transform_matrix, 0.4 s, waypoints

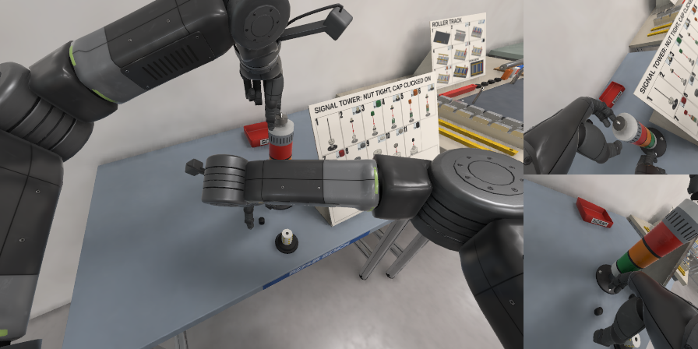R 493 113 49, 0 0 -100, 94 -33 0, 78, tips 15 0 124, 24 93 125, 6 93 125, -10 40 66, -22 39 59. L 578 101 257, 0 0 -100, -99 -16 0, 34, tips 15 -24 125, 25 -75 126, 6 -72 126, -10 -40 66, -21 -39 60. Base. Head 13 31. Camera 184 21 464, 71 20 -67, 23 -97 -5
right matrix: 0.329 0.944 -0.003 0.493 0.944 -0.329 -0.004 0.113 -0.005 -0.001 -1.000 0.049; gripper: 0.078; thumb: 0.015 0.000 0.124; index: 0.024 0.093 0.125; middle: 0.006 0.093 0.125; ring: -0.010 0.040 0.066; little: -0.022 0.039 0.059
left matrix: 0.155 -0.988 0.000 0.578 -0.988 -0.155 -0.002 0.101 0.002 0.000 -1.000 0.257; gripper: 0.034; thumb: 0.015 -0.024 0.125; index: 0.025 -0.075 0.126; middle: 0.006 -0.072 0.126; ring: -0.010 -0.040 0.066; little: -0.021 -0.039 0.060
base: 0.000 0.000 0.000
head: 0.233 0.544

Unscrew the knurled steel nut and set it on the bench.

right matrix: 0.328 0.945 -0.002 0.492 0.945 -0.328 -0.006 0.114 -0.006 0.000 -1.000 0.050; thumb: 0.015 0.000 0.125; index: 0.024 0.094 0.125; little: -0.021 0.039 0.059
left matrix: 0.158 -0.987 -0.004 0.602 -0.987 -0.158 -0.001 0.066 0.000 0.004 -1.000 0.257; gripper: 0.031; thumb: 0.015 -0.024 0.124; index: 0.024 -0.069 0.125; middle: 0.007 -0.070 0.125
base: 0.000 0.001 0.001
